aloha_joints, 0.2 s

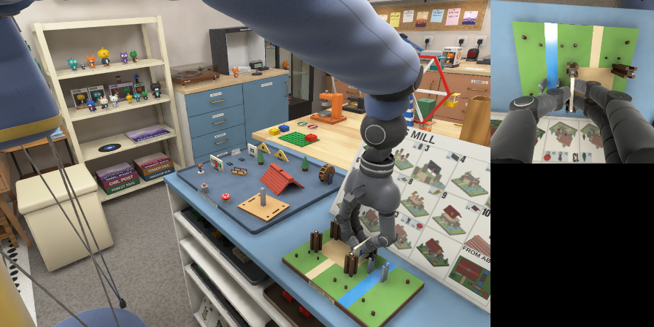R joints 83 91 -108 91 -65 1 12, 499 -829 85, 1 5 -100, 20 98 5, 0, tips 0 -12 176, 15 9 178, -15 10 178. Torso joints 842. Camera -47 -1036 544, 63 64 -43, 69 -72 -7
[1.455, 1.580, -1.880, 1.596, -1.129, 0.022, 0.218, 0.00, 0.000, -0.012, 0.176, 0.015, 0.009, 0.178, -0.015, 0.010, 0.178, 0.842]

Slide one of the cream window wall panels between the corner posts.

[1.446, 1.577, -1.885, 1.592, -1.114, 0.023, 0.218, 0.00, 0.000, 0.008, 0.166, 0.015, -0.006, 0.170, -0.015, -0.006, 0.171, 0.842]
